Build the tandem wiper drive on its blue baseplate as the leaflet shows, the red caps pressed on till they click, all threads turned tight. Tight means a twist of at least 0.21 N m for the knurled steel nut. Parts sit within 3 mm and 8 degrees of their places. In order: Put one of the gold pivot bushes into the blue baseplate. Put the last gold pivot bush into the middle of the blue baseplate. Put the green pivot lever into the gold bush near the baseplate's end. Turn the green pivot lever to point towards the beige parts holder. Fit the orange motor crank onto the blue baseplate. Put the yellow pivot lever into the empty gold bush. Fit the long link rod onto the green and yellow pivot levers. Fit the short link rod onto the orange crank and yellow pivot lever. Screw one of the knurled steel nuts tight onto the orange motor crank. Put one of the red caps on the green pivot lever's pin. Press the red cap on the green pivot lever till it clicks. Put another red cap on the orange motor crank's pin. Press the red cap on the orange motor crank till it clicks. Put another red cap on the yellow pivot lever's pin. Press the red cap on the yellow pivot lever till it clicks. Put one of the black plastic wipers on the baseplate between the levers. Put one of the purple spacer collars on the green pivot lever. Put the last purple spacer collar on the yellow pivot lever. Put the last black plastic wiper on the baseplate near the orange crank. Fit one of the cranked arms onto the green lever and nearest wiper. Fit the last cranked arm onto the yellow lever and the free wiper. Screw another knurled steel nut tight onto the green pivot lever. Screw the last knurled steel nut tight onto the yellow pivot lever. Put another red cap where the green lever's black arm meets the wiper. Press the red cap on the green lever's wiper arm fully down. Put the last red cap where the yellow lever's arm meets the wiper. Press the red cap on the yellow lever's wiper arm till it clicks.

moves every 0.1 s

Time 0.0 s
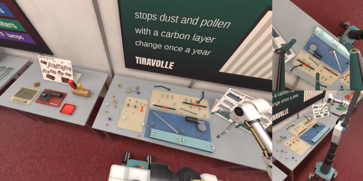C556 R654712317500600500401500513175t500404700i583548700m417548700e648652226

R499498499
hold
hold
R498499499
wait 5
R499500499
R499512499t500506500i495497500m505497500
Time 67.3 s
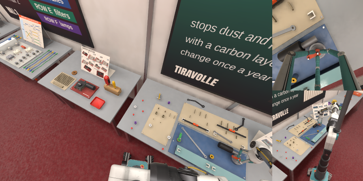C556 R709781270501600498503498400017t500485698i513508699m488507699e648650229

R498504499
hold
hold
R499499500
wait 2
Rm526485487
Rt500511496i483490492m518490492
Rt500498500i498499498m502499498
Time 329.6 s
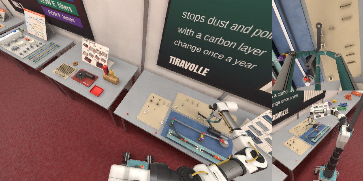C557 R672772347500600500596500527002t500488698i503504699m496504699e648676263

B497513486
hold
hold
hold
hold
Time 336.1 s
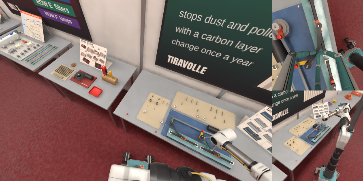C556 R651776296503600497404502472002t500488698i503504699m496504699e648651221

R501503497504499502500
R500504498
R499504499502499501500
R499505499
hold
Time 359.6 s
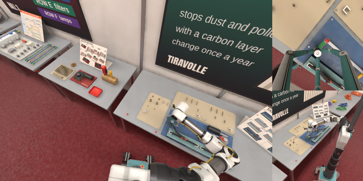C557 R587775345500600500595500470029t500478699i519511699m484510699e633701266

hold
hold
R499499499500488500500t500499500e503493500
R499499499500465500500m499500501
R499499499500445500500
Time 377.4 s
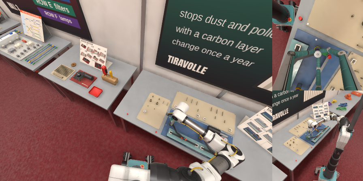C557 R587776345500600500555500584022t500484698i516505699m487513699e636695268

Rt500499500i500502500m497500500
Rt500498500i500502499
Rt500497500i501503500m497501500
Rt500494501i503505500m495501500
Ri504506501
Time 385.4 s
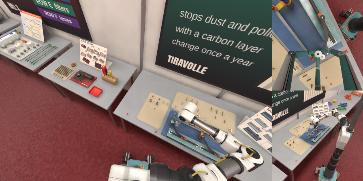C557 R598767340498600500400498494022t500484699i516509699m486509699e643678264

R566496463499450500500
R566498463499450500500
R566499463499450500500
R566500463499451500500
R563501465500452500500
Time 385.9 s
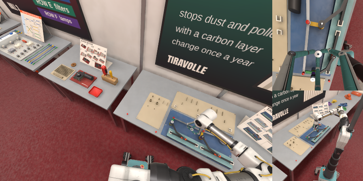C556 R626768325498600498429497430022t500484699i516509699m486509699e648666243

R556501469500457500500
R548500473500463500500
R535499480499473500500
R524499486500481500500i483491493m516492494
R512499492500489500500
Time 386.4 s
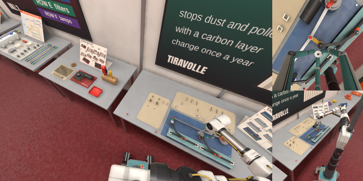C556 R643768316498600497466496406022t500484699i516509699m486509699e649660233

hold
hold
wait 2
R499499499
R501501498
R503502497
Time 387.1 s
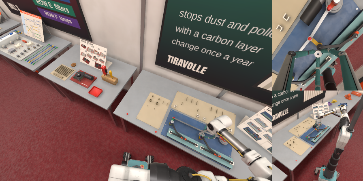C556 R645769315499600497469496405022t500484699i516509699m486509699e649659232

R504502497i483492494m516491494
R504502497
R504502497
R504503497
R504503497
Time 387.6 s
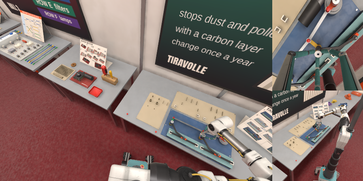C556 R647770314499600497469496405021t500484699i515510699m485507699e649659232

R503503497t500510497i484490494m517494494
R501504497
R500505498
R499505499
R499505499
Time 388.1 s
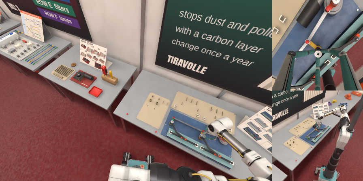C556 R648773314499600497469496405022t500484699i516510699m486508699e649660232

R499505499
R499505499
R499505499
R498504499
R498502499
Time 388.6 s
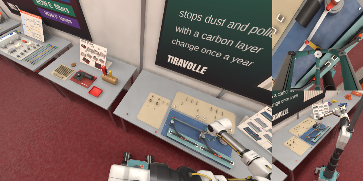C556 R648775313499600497469496405022t500484699i516510699m486508699e649661233

Ri484489494m517494494
hold
hold
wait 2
R500500500500524499500
R500500500500549499500
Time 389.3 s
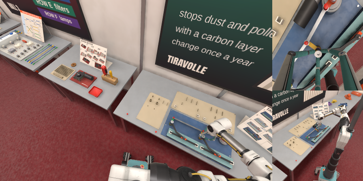C556 R648776314499600497457497410022t500484699i517508699m487510699e649661233

R500500500500568498500
R501500500499574499500i482494494m516490494
R501500499499576499500i481496494m514488494
R501500499499577498500
R501500499499577498500i480497494m513487495
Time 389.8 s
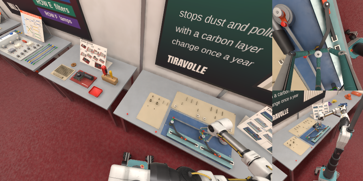C556 R649776314498600498400498494021t500485699i518507699m488511699e649661233

R500500499500577498500
R500500498500577498500
R500500498500577498500
R500500498499577498500
R500500498499576498500i480496494m514487494
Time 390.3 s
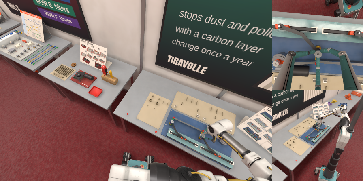C556 R649776313498600499450500587022t500484699i517508699m486510699e649660232

R500500498499576498500
R499500498500577498500
R499500498500577498500
R499500498500577498500
R500500498499577498500
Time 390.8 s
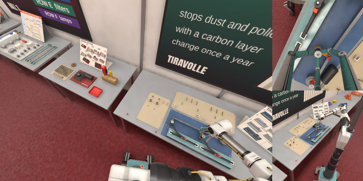C556 R649776313500600499555501584021t500484699i516509699m485509699e649660232

R499500498499577498500
R499500499499577498500
R499500499499577498500i481497494
R499500499499576498500
R499500499499576498500
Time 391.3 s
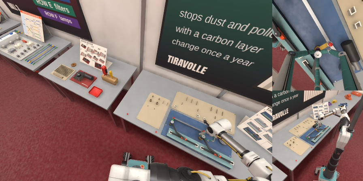C556 R649776313500600498599500489022t500484699i514510699m484508700e649660232

R499499499500576498500i483496494m517490493
R498499499500573498500
R498499499500552499500
R498499499500528499500
R499499499t500505499i489497497m513493496
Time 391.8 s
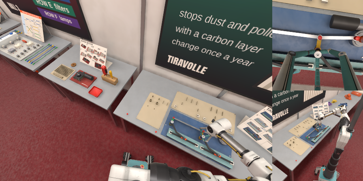C556 R648776313500600497562498422022t500484699i514510698m484508700e649661233

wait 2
Rm515493495
Rt500503499i494499498m508496497
Rt500501500i499500500m500500501
Rt500499500i501501500m499500500
Rt500498500i501501500m499501500
Rt500497500i502501500m498501499
Rt500497500i502501500
Rt500496500i503502500m497502500
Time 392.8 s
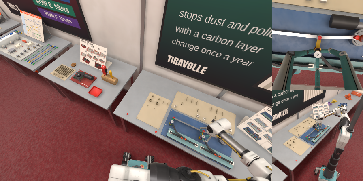C556 R648776313500600497562498421029t500480699i517511699m481510700e649661233

Ri502501500
Ri502500500m499501500
hold
R499498499500487500500
R500497499500465500500
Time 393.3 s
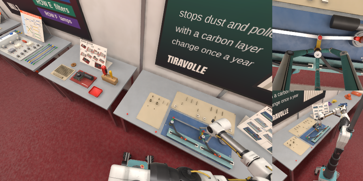C556 R648776313500600497567498426034t500477699i520512699m479511700e649661233

R500496498500443500500
R500497498500431500500
R499497499500427500500
R498498499500427500500
R498498499500426501500
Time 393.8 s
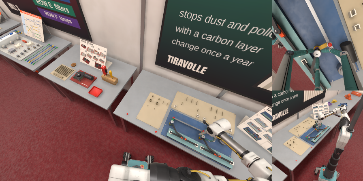C556 R648775313502600499599498516034t500477699i520512699m480511700e649660232

R498499498500426501500
R499499499500426501500
R499499499500426500500
R499499499500426500500
R499498499500426500500
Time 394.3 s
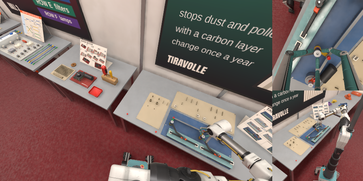C556 R648775313502600501533499594034t500477699i520512699m480511700e649659231

R499498499500426501500
R499498499500426501500
R499499499499426500500
R499499499500426500500
R499499499500426500500
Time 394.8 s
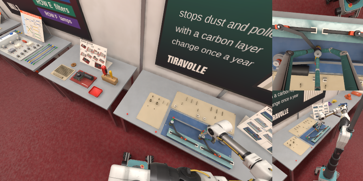C556 R648775313500600501432499574034t500477699i520512699m480511700e649658230

R499498500500426500500
R499498500500426499500
R498498500500426499500
R499499499500426499500
R499499499500426500500
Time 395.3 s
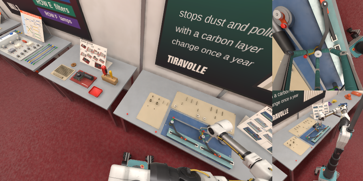C556 R648775313499600501403499475034t500477699i520512699m480511700e649659231

R499499499500426500500
R498498499500426499500
R498498499500426499500
R498498499500426499500
R499499499500439500500
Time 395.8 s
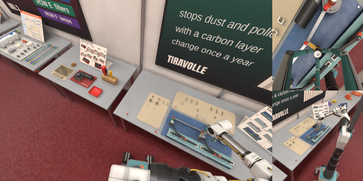C556 R648775313500600500475500403034t500477699i520512699m480511700e649659231

R499499499500462500500
hold
hold
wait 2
Rt500503500i499499501m503499500
Rt500505500i497498501m505498500
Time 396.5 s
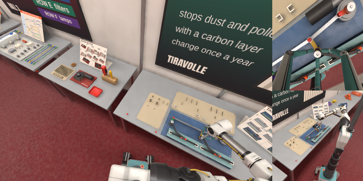C556 R648775313500600500498500400033t500477699i520512699m480511700e649659231

Rt500505500i496498500
Rt500505500i495497500m505497500
Rt500500499i495497500m500500499
Rt500499500i496497500
Rt500506498i494496497m508495497
Rt500515496i484491493m519489494
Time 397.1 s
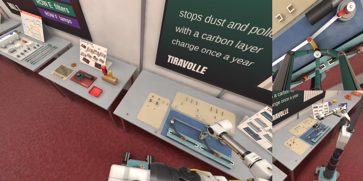C556 R648775313500600500498500400024t500481699i514508700m483510699e649659231

R498499499500504500500t500519494i480488491m523487492
R498498499500524500500
R498498499500546500500i480489491m522487491
R499498499500564499500t500516495
R499498499500571499500i477492492m520485492
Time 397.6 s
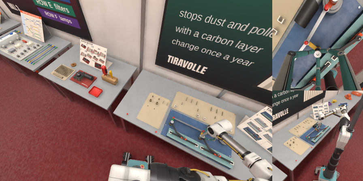C556 R648775313499600500457500410021t500484699i515506699m486511699e649659231

R499498499500573499500
R499498500500574500500t500518494i474491490m523483490
R499499500500574500500t500515495i477492491m520484491
R499499499500574500500
R499499499500574499500t500517494i474490490m523482489
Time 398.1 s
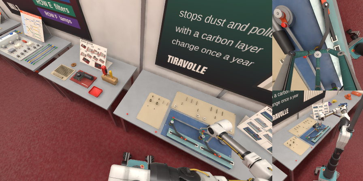C556 R648775313499600500400499494021t500484699i514507699m485510699e649659231

R499499499500574499500t500516494i476491490m522483490
R499499499500574500500
R499499500500574500500t500518494i473490489m525481488
R499498500500574500500t500520492i470488487m528480486
R499499499500574499500t500518494i473490489m525481488
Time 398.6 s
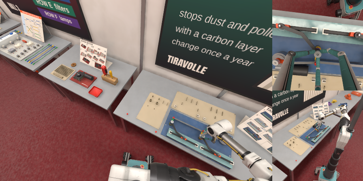C556 R648775313500600500447500585020t500484698i514507699m485510699e649659231

R499499499500573499500t500520493i470489488m528479487
R500499499500573499500t500521492i469488486m529478485
R500499499500574500500
R500499499500574500500i469489486
R500499499500574500500
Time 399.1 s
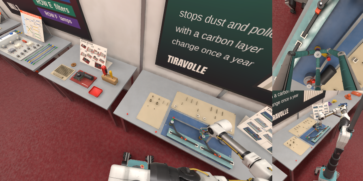C556 R648776313500600500549500587020t500485698i514507699m485510699e649659231

R500499499500574499500
R500498498500574499500
R500498498500574499500
R500498498500574500500i469490487
R500499498500574500500
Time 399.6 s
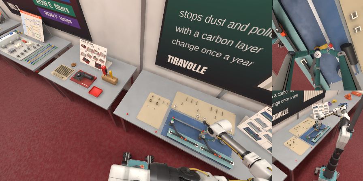C556 R648776313500600500600500498020t500484698i513508699m485510699e649659231

R499499498500574500500
R499499498500570499500
R499498498500550499500
R499498498500527499500
Rt501521493m531480485
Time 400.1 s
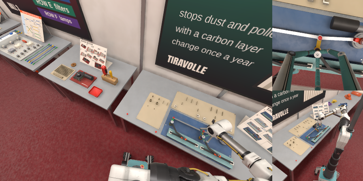C556 R648776313500600500564500423020t500484698i513508699m484509699e649659231

hold
hold
R499498499500500500500
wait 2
Rt500511497i484495495m516490494
Rt500499500i500500501m501500500
Ri501500500m499500500
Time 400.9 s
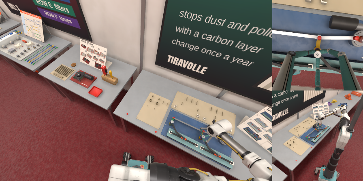C556 R648776313500600500563500422022t500483699i514508699m484510700e649659231

Rt500499500i501501500m499500500
Rt500499500i501502499m498501500
Rt500498500i501502500m498501500
Rt500497500i502502500m497502500
Rt500498499i502501500m498501500
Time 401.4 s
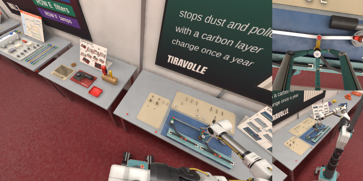C556 R648775313500600500563500422029t500479699i516510699m481512700e649659231

hold
Rt500499500i503501500
R498499499500487500500t500499501
R498499499500464500500t500499501
R498499499500443500500
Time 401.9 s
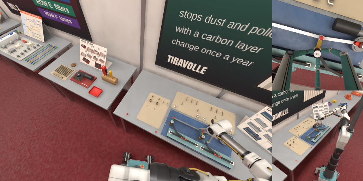C556 R648776313500600500579500438034t500477699i520512699m480512700e649659231

R499498499500431500500
R499498499500428500500
R499498499500427500500
R499499499500426500500
R499499499500426500500
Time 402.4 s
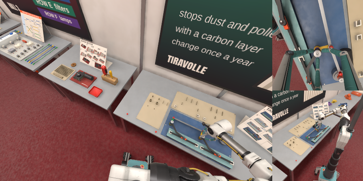C556 R648776313500600500593500538034t500477699i520512699m480512700e649659231

R499499499500426500500
R499498500500426500500
R499498500500426500500
R499498500500426500500
R499499499500426500500
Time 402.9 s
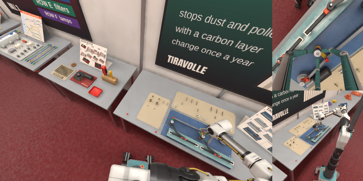C556 R648775313500600500511500599034t500477699i520512699m480512700e649659231

R499499499500426500500
R498499499500426500500
R498499499500427500500
R498499499500427500500
R499498499500426500500
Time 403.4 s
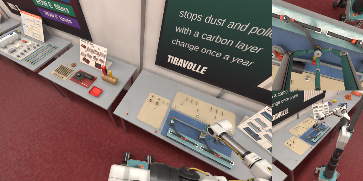C556 R648776313500600500418499557034t500477699i520512699m480512700e649659231

R499498499500426500500
R499498499500426499500
R499499499500426499500
R498499499500426500500
R498499499500426500500
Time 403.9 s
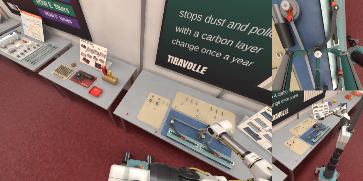C556 R648776313500600500411500455034t500477699i520512699m480512700e649659231

R499498499500426500500
R499498499500426500500
R499498499500426500500
R499499499500439500500
R498499499500462500500
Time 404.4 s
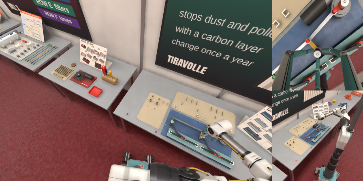C556 R648776313500600500491500400034t500477699i520512699m480512700e649659231

hold
hold
R499498500
hold
Rt500502500i498499500m503498500
Rt500504500i496497500m505497500
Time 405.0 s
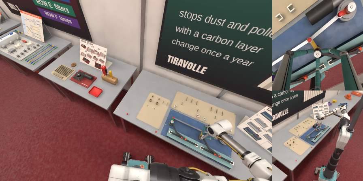C556 R648775313500600500499500400031t500478699i519511699m481511700e649659231

Rt500504500
Rt500504500i496497500m505497500
Rt500499500i496498500m501499499
Rt500499500i495498500
Rt500506498i493497497m508495497
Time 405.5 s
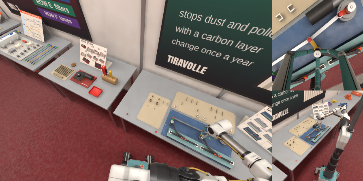C556 R648775313500600500499500400025t500480699i515508700m483509700e649659231

Rt500515495i484491493m519489493
R498499499500504500500i484491493
R499499499500524500500t500515495i481489492m521488492
R499498499500546500500t500515495i480489491m522488491
R499498499500564499500m522487491
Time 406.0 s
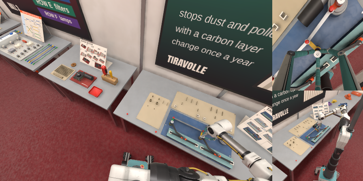C556 R648776313499600500468499405021t500483698i515506699m486510699e649659231

R499498499500571499500i478492492
R499498499500573499500i478493492m520484491
R499498499501574500500t500517495i475492491m523482490
R499499499500574500500t500519494i472490489m526481488
R499499499500574500500t500521493i469488487m529479486
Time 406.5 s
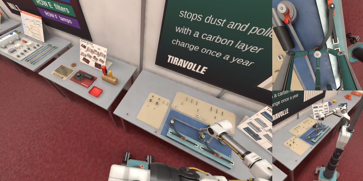C556 R648776313499600500402499482020t500484698i514506699m485510699e649659231

R499499499500574500500t500518494i472490489m527480487
R499498499500574499500t500520493i469489487m529479485
R499498499500574499500m529478485
R499499499500574500500t500517495i473491490m525480488
R499499500500574500500t500519494i470490488m527479487
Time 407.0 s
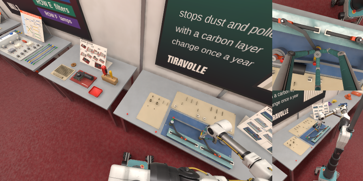C556 R648776313500600500438500578020t500484698i514507699m485510699e649659231

R499499499500574500500t500520493i469490487m530478485
R499499499500574500500
R500499499500574499500m529478485
R500498499500574499500
R500498499500574499500
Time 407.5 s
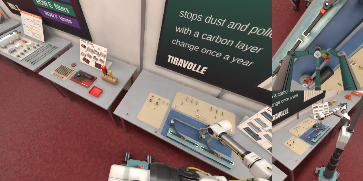C556 R648776313500600500539500592020t500484698i514507699m485510699e649659231

R500499499500574500500
R500499499500574500500
R500499499500574500500i468491487
R500498499500574499500
R499498498500574499500
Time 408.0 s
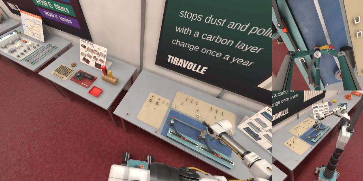C556 R648776313500600500600500509020t500484698i513508699m484509699e649659231

R499499498500574499500
R499499498500574500500
R499499498500570500500
R499498498500550500500i470491487m531480485
hold
